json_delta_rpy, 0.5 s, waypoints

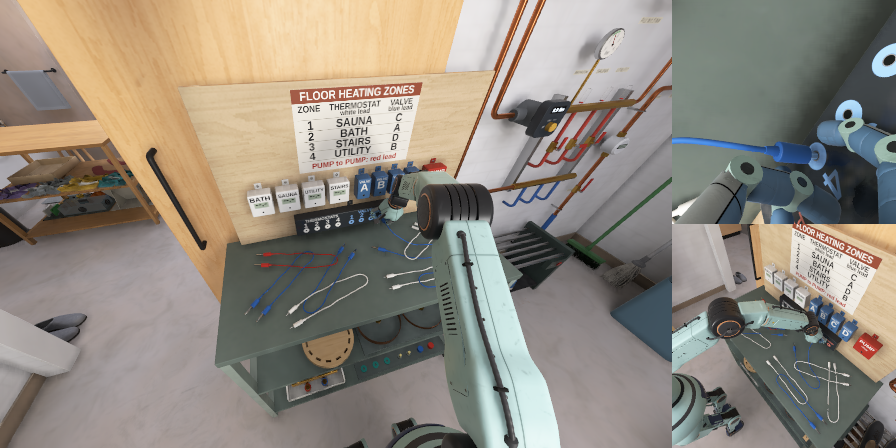R 693 -219 54, 39 -2 -92, 92 -4 39, 45, tips 0 29 103, 28 22 145, -24 12 143. Base. Camera 53 186 685, 72 -21 -66, -28 -96 0

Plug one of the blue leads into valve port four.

{"arm": {"position": {"x": -16.6, "y": -0.3, "z": 5.6}, "rotation": {"roll": 0.2, "pitch": 1.3, "yaw": 2.2}, "grip": 0.26, "thumb": {"thumb_x": 0.0, "thumb_y": 0.1, "thumb_z": -0.1}, "index": {"index_x": -6.6, "index_y": -9.5, "index_z": 0.6}, "middle": {"middle_x": 2.5, "middle_y": 0.1, "middle_z": 2.9}}, "base": {"forward": -0.2, "left": 0.0, "turn_left": 0.0}}
